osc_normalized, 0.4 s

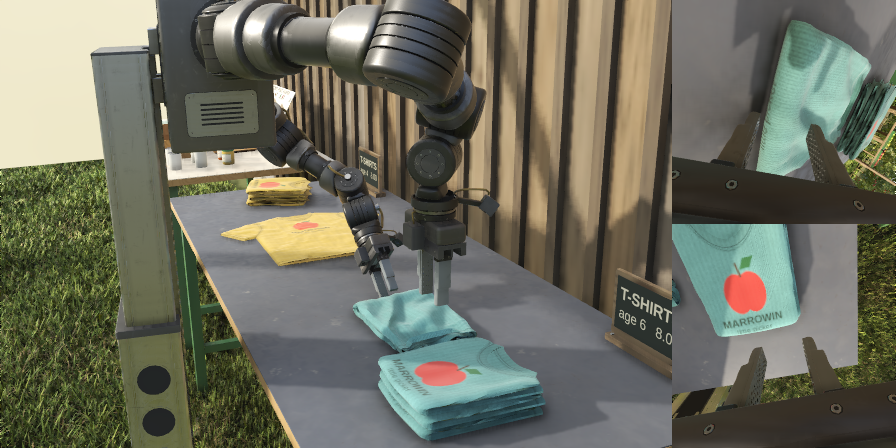R 331 -405 241, 0 0 -100, 15 -99 0, 40. L 403 97 37, 12 -70 -71, 12 -70 71, 50. Base. Camera -25 -1397 673, 20 94 -29, 98 -21 -3

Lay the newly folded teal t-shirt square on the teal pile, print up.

[0.000, 0.000, 0.000, 0.000, 0.000, 0.000, 0.28, 0.006, -0.034, -0.008, 0.000, 0.000, 0.000, 0.08, 0.000, 0.000, 0.000]
